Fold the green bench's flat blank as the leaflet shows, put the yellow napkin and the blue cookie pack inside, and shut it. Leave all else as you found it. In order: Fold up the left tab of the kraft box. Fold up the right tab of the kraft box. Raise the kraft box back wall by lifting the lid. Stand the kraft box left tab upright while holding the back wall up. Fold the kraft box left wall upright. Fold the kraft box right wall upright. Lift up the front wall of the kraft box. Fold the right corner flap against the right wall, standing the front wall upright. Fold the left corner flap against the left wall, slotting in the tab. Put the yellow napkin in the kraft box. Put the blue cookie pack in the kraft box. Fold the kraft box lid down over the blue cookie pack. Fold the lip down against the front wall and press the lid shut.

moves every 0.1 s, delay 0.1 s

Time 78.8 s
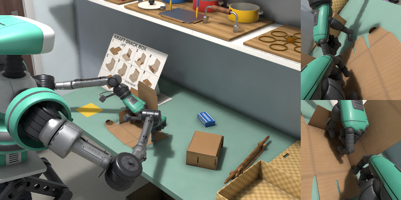C529 R507737604510599513509486599035t515512612i515581612m506544575r490540567l478539560e481695492 L489740629521597509429509570019t517477606i517428608m506457574r490460566l478461559e381702652

R498512498 L499514500
R499513499499498499500 L500511501
R500510500 L500514500t500501501
L500516500
L500517500
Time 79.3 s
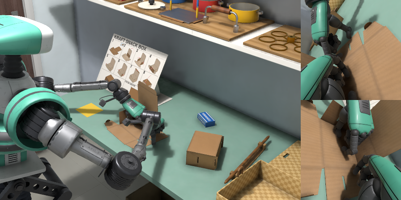C529 R506741603513599510502490599035t514513611i515581612m506544575r490540567l478539560e481695494 L489744629521597509429509569018t516476604i517428608m506457574r490460566l478461559e381704650

Lt501502503
Rt502499501
Lt502503504
Li500501500
R502502500 Lt502504505
R504497497t502499501
R505498496500501501500
R505503497 Lt503505506
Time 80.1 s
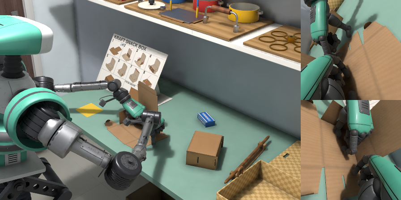C529 R507740602513599509502490600035t516512612i515581612m506544575r490540567l478539560e481695493 L489744629521597510428508569018t516476604i517429607m506457574r490460566l478461559e381704650

R503508499t499500500e501499498
Re501498499 Lt503506506
R502504501t499500500 Lt503506507
hold
L500517500t503506507
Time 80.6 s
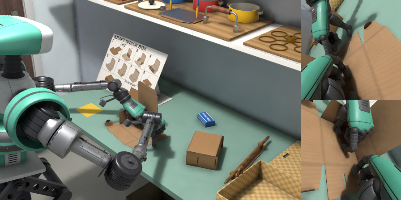C529 R507741601512599509502490599035t515512611i515581612m506544575r490540567l478539560e481694492 L489744628521597510428508569019t516477605i517429608m506457574r490460566l478461559e381704650

R502504502 Lt503506507
R500505504 Lt503506507
R498505507
R497505509 Lt504506507
R496505510
hold
